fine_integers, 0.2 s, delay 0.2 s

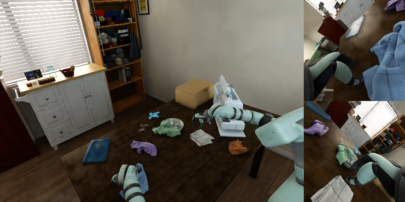R 726 -100 152, 17 3 -98, 97 17 17, 22, tips 13 22 104, 18 57 106, 3 57 105. L 681 495 50, 0 0 -100, -91 -40 0, 31, tips 12 -18 105, 18 -61 106, 4 -61 105. Base. Camera 84 600 845, 77 -44 -47, -54 -84 -8
72609,-9957,15204,19454,23142,2020,2217,1276,2194,10432,1782,5687,10562,346,5656,10503,68140,49502,4988,26308,-17123,-34,3088,1241,-1779,10469,1755,-6128,10552,351,-6127,10525,0,0,0

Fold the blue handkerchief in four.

72601,-9966,15210,19459,23146,2031,2231,1278,2207,10428,1780,5737,10595,348,5638,10496,68075,49394,4823,25796,-18028,54,3089,1228,-1731,10472,1751,-6121,10554,369,-6066,10544,11,-5,-4
